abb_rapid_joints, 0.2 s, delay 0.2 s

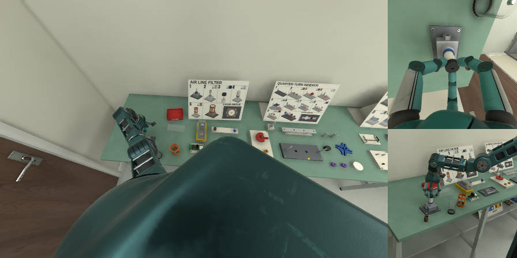R joints 17 42 47 -25 -79 -109, 575 -167 962, -1 23 -97, -8 97 23, 25, tips 0 -21 152, 17 10 152, -18 11 151. Torso joints 840. Base. Camera 69 -54 1718, 29 -40 -87, -81 -59 0
MoveAbsJ [17.1,42.1,46.5,-25.1,-79.0,-108.8], vmax, fine, tool0;
g_MoveTo 24.9;
Set_thumb [0.0,-21.2,152.0];
Set_index [17.2,9.9,151.8];
Set_middle [-18.4,10.6,151.4];
Set_torso [840.3];
Set_base [0.0,0.0,0.0];

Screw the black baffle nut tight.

MoveAbsJ [17.0,47.1,36.6,-23.0,-97.6,-58.6], vmax, fine, tool0;
g_MoveTo 10.2;
Set_thumb [0.0,-7.5,145.7];
Set_index [2.0,0.4,143.4];
Set_middle [-4.2,2.1,143.9];
